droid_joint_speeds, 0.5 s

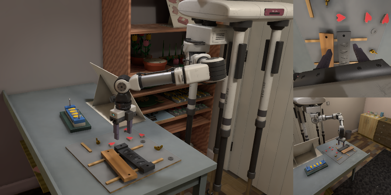R joints -69 98 101 105 -96 -78 34, 710 153 110, 0 -1 -100, -93 -37 0, 66. Torso joints 680. Base. Camera 1135 1133 677, -45 -82 -35, -88 47 3

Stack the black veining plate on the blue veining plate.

[-0.18, -0.15, 0.14, -0.08, 0.17, 0.10, 0.57, 0.41, -0.001, 0.000, 0.000, 0.000]
